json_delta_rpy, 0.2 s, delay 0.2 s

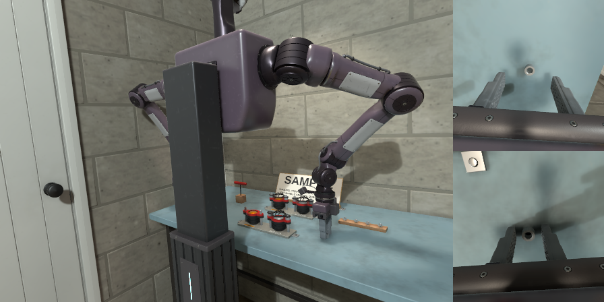R 292 -209 15, 0 0 -100, 100 0 0, 35. L 212 478 62, 0 0 -100, -100 0 0, 65. Base. Camera -600 -560 439, 74 67 -11, 66 -75 -7

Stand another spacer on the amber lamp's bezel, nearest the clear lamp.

{"right": {"position": {"x": -0.2, "y": -0.1, "z": -0.4}, "grip": 0.11}}
